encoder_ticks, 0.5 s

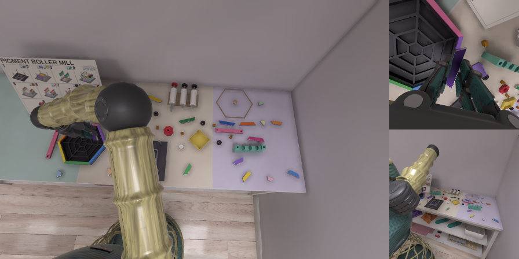R joints 113 -17 55 91 -72 -65 59, 595 289 99, 16 -23 -96, 57 -77 28, 18. Torso joints 691. Base. Camera 367 -207 1000, 36 2 -93, 19 -98 5
3331,1857,2672,3081,1224,1308,2722,18,691,0,0,2048

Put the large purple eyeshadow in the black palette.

3284,1854,2672,3068,1165,1296,2720,8,692,0,0,2048
